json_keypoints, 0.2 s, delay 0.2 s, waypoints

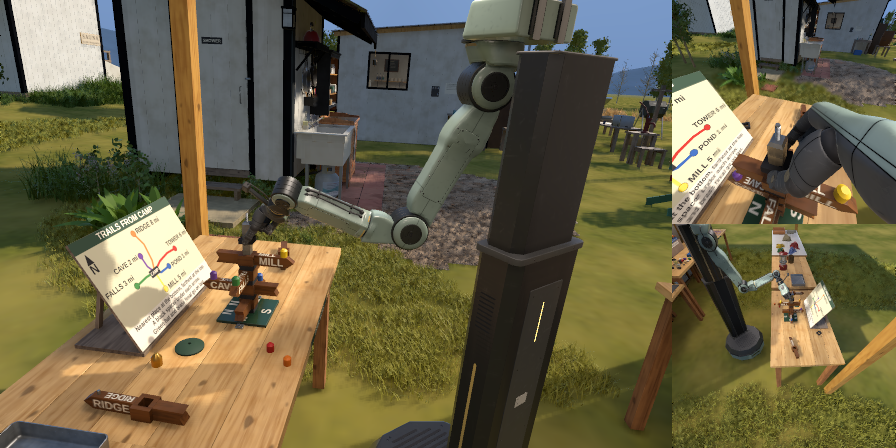R 509 453 266, 34 42 -84, 78 -63 1, 25, tips 21 24 149, 20 83 150, 8 53 80, -13 50 72. Base. Camera -644 902 740, 79 -52 -33, -54 -84 5
{"arm": {"points": [467.5, 403.4, 367.3, 491.1, 467.5, 266.2, 526.3, 439.2, 266.5], "thumb": [21.1, 23.9, 148.5], "index": [19.8, 83.1, 150.2], "middle": [8.4, 53.2, 80.2], "ring": [-13.5, 50.2, 71.5]}, "base": [0.0, 0.0, 0.000]}

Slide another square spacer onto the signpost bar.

{"arm": {"points": [466.8, 403.2, 331.1, 496.8, 462.9, 230.4, 519.6, 444.6, 230.6], "thumb": [21.3, 29.4, 147.9], "index": [20.8, 77.5, 149.3], "middle": [8.4, 53.6, 80.0], "ring": [-13.5, 50.2, 71.6]}}
